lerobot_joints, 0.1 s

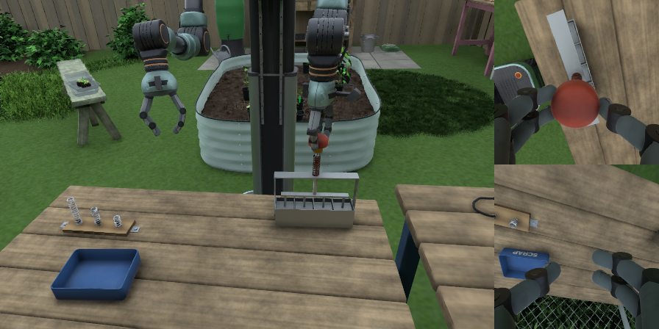R joints 19 -2 90 6 -91 -111, 586 -196 257, 31 13 -94, -39 92 0, 31, tips 0 -25 145, 12 24 146, -12 24 146. L joints 36 -5 66 -4 -101 166, 598 196 253, 0 0 -100, 96 -27 0, 38, tips 0 28 145, 12 -27 146, -12 -27 146. Torso joints 890. Base. Camera 1347 181 618, -84 -18 -50, -19 98 -4
{"right_j1.pos": 18.7, "right_j2.pos": -1.6, "right_j3.pos": 90.3, "right_j4.pos": 6.0, "right_j5.pos": -90.5, "right_j6.pos": -111.4, "right_grip.pos": 25, "right_thumb_x.pos": 0.0, "right_thumb_y.pos": -25.0, "right_thumb_z.pos": 145.2, "right_index_x.pos": 11.5, "right_index_y.pos": 23.6, "right_index_z.pos": 146.2, "right_middle_x.pos": -11.5, "right_middle_y.pos": 23.6, "right_middle_z.pos": 146.2, "left_j1.pos": 35.6, "left_j2.pos": -5.0, "left_j3.pos": 65.6, "left_j4.pos": -4.2, "left_j5.pos": -101.3, "left_j6.pos": 166.2, "left_grip.pos": 30, "left_thumb_x.pos": 0.0, "left_thumb_y.pos": 27.8, "left_thumb_z.pos": 145.0, "left_index_x.pos": 11.5, "left_index_y.pos": -27.2, "left_index_z.pos": 146.5, "left_middle_x.pos": -11.5, "left_middle_y.pos": -26.9, "left_middle_z.pos": 146.5, "t1.pos": 889.5, "forward.pos": 0.0, "left.pos": 0.0, "turn_left.pos": 0.0}

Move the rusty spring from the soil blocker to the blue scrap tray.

{"right_j1.pos": 18.6, "right_j2.pos": -1.6, "right_j3.pos": 90.4, "right_j4.pos": 6.1, "right_j5.pos": -90.5, "right_j6.pos": -111.4, "right_grip.pos": 25, "right_thumb_x.pos": 0.0, "right_thumb_y.pos": -25.3, "right_thumb_z.pos": 145.3, "right_index_x.pos": 11.5, "right_index_y.pos": 23.9, "right_index_z.pos": 146.3, "right_middle_x.pos": -11.5, "right_middle_y.pos": 23.9, "right_middle_z.pos": 146.3, "left_j1.pos": 35.9, "left_j2.pos": -5.1, "left_j3.pos": 67.4, "left_j4.pos": -4.3, "left_j5.pos": -103.4, "left_j6.pos": 165.9, "left_grip.pos": 18, "left_thumb_x.pos": 0.0, "left_thumb_y.pos": 11.4, "left_thumb_z.pos": 140.0, "left_index_x.pos": 11.5, "left_index_y.pos": -14.9, "left_index_z.pos": 143.4, "left_middle_x.pos": -11.5, "left_middle_y.pos": -13.8, "left_middle_z.pos": 143.2, "t1.pos": 889.6, "forward.pos": 0.0, "left.pos": 0.0, "turn_left.pos": 0.0}
